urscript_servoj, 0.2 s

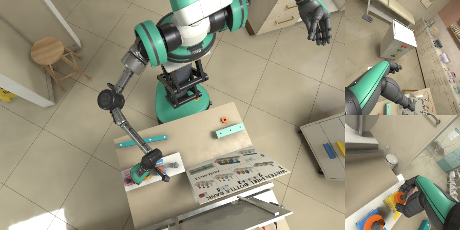R joints 44 62 -37 90 32 -95 87, 515 -498 120, 1 1 -100, 27 -96 -1, 28, tips 15 24 124, 23 68 125, 6 67 125, -10 43 56, -22 42 51. L joints 52 117 3 133 -84 76 -26, 384 316 544, 86 -39 -34, -22 -87 44, 96, tips 15 12 123, 21 -106 124, 4 -106 125, -13 -107 122, -28 -104 102. Torso joints 294. Base. Camera 543 -348 1110, -24 12 -96, 45 89 0
servoj([0.7720, 1.0789, -0.6463, 1.5678, 0.5558, -1.6510, 1.5263]) # right
rq_move(181) # right
set_thumb([0.015, 0.024, 0.124]) # right
set_index([0.023, 0.068, 0.125]) # right
set_middle([0.006, 0.067, 0.125]) # right
set_ring([-0.010, 0.043, 0.056]) # right
set_little([-0.022, 0.042, 0.051]) # right
servoj([0.9079, 2.0404, 0.0476, 2.3219, -1.4631, 1.3227, -0.4601]) # left
rq_move(0) # left
set_thumb([0.015, 0.012, 0.123]) # left
set_index([0.021, -0.106, 0.124]) # left
set_middle([0.004, -0.106, 0.125]) # left
set_ring([-0.013, -0.107, 0.122]) # left
set_little([-0.028, -0.104, 0.102]) # left
set_torso([0.294])
set_base([0.000, 0.000, 0.0000])

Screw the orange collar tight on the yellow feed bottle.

servoj([0.7908, 1.0449, -0.6522, 1.5423, 0.5247, -1.7040, 1.5708]) # right
rq_move(184) # right
set_thumb([0.015, 0.023, 0.124]) # right
set_index([0.023, 0.069, 0.125]) # right
set_middle([0.006, 0.068, 0.125]) # right
set_ring([-0.010, 0.042, 0.056]) # right
set_little([-0.021, 0.042, 0.051]) # right
servoj([0.9085, 2.0410, 0.0499, 2.3226, -1.4612, 1.3233, -0.4598]) # left
